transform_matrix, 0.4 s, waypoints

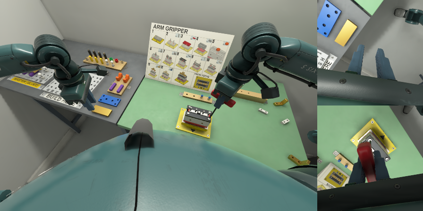R 334 -246 211, -1 -1 -100, -60 80 0, 17. L 399 211 182, 0 0 -100, -100 -1 0, 24. Base. Head -6 55. Camera 101 -8 559, 57 -6 -82, -11 -99 0
right matrix: -0.802 -0.597 -0.009 0.334 -0.597 0.802 -0.008 -0.246 0.012 -0.001 -1.000 0.211; gripper: 0.017
left matrix: 0.006 -1.000 0.000 0.399 -1.000 -0.006 0.003 0.211 -0.003 0.000 -1.000 0.182; gripper: 0.024
base: 0.000 0.000 0.000
head: -0.108 0.958

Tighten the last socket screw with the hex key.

right matrix: -0.867 -0.498 -0.009 0.334 -0.498 0.867 -0.002 -0.247 0.009 0.003 -1.000 0.196; gripper: 0.000
head: -0.108 0.957
